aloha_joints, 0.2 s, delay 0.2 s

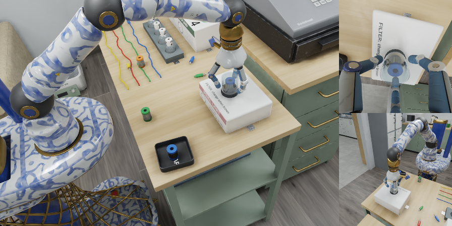R joints 11 47 7 67 -6 66 15, 636 -79 960, 0 -1 -100, 94 -33 0, 65, tips 0 -40 146, 35 20 146, -35 20 146. Torso joints 551. Base. Camera 283 -675 1608, 14 66 -74, 92 -37 -15
[0.200, 0.828, 0.122, 1.175, -0.111, 1.144, 0.266, 0.46, 0.000, -0.040, 0.146, 0.035, 0.020, 0.146, -0.035, 0.020, 0.146, 0.551, 0.000, 0.000, 0.000]

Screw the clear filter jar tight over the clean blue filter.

[0.301, 0.849, 0.313, 1.169, -0.265, 1.165, -0.578, 0.46, 0.000, -0.039, 0.146, 0.035, 0.020, 0.146, -0.035, 0.020, 0.146, 0.551, 0.000, 0.000, 0.000]
